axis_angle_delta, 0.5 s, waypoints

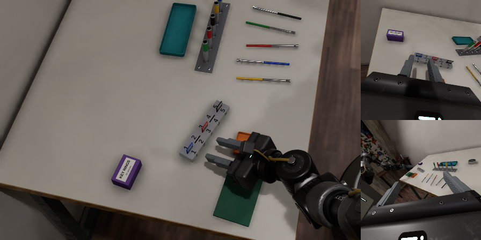R 475 -52 272, 8 99 -12, 98 -10 -18, 110. L 343 621 99, 84 30 -45, 34 -94 2, 36. Camera -45 922 1088, 44 -25 -86, -59 -80 -7

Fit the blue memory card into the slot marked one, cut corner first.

done
